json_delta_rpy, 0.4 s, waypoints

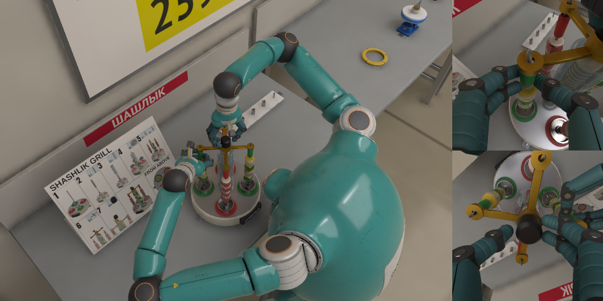R 364 -48 341, 1 0 -100, 70 72 0, 34, tips 0 -26 145, 12 25 147, -12 25 147. L 432 2 269, 22 -79 -57, -96 -27 0, 11, tips 0 15 145, 12 -13 146, -12 -14 146. Base. Camera -37 625 1334, 31 -51 -80, -86 -51 0

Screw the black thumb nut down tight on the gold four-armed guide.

{"right": {"position": {"x": -0.3, "y": -0.5, "z": 0.5}, "rotation": {"roll": 0.0, "pitch": 0.1, "yaw": 16.0}, "thumb": {"thumb_x": 0.0, "thumb_y": -0.1, "thumb_z": 0.0}, "index": {"index_x": 0.0, "index_y": -0.1, "index_z": -0.1}, "middle": {"middle_x": 0.0, "middle_y": 0.0, "middle_z": -0.1}}, "left": {"position": {"x": -0.1, "y": 0.0, "z": 0.2}, "grip": 0.00, "thumb": {"thumb_x": 0.0, "thumb_y": -10.1, "thumb_z": -4.1}, "index": {"index_x": 0.0, "index_y": 8.0, "index_z": -3.0}, "middle": {"middle_x": 0.0, "middle_y": 5.9, "middle_z": -2.1}}, "base": {"forward": 0.0, "left": -0.1, "turn_left": 0.0}}
